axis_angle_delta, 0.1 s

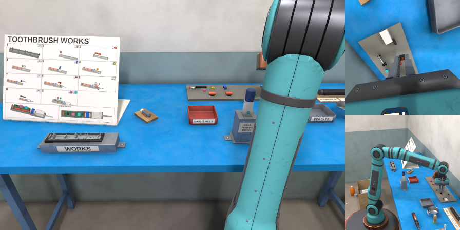R 637 -274 64, 0 0 -100, -99 13 0, 14. Camera -250 168 460, 85 1 -53, 1 -100 0

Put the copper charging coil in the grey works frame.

position: -1.7 4.3 2.3; rotation: 0.11 0.11 0.99 0.5; gripper: 0.0
